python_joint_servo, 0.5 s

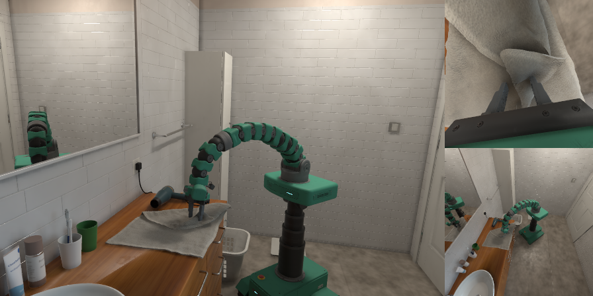R joints -9 21 3 11 -3 22 -20, 743 55 218, 9 1 -100, -40 91 -3, 46. Torso joints 277. Camera 1345 1153 799, -55 -81 -20, -83 55 3
arm.servo_j([-0.148, 0.372, 0.053, 0.200, -0.049, 0.379, -0.348])
arm.gripper.move(0.046)
torso.move(0.277)

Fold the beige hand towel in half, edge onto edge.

arm.servo_j([-0.148, 0.370, 0.051, 0.202, -0.054, 0.375, -0.343])
arm.gripper.move(0.000)
